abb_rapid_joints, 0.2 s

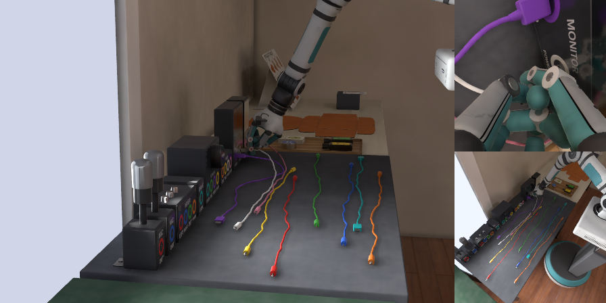R joints 20 63 90 -94 -10 147, 697 -182 37, 47 2 -88, 30 -94 14, 14, tips 0 17 120, 0 -6 142, 3 7 144, 17 -13 99, 23 8 76. Torso joints 813. Base. Camera 359 1984 519, 19 -96 -21, -98 -19 0
MoveAbsJ [19.7,63.4,89.7,-93.9,-9.9,147.2], vmax, fine, tool0;
g_MoveTo 14.1;
Set_thumb [0.0,17.1,120.4];
Set_index [-0.2,-5.5,141.8];
Set_middle [2.7,6.6,144.4];
Set_ring [16.7,-12.8,98.5];
Set_little [22.8,7.8,76.5];
Set_torso [812.7];
Set_base [0.0,0.0,0.0];

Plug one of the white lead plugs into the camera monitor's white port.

MoveAbsJ [19.4,63.8,88.4,-97.7,-10.0,151.3], vmax, fine, tool0;
g_MoveTo 22.6;
Set_thumb [0.0,27.8,99.7];
Set_index [3.8,0.5,143.8];
Set_middle [6.9,-5.4,139.5];
Set_ring [12.0,-17.1,93.2];
Set_little [19.9,6.4,93.8];
Set_base [-0.1,0.0,0.0];
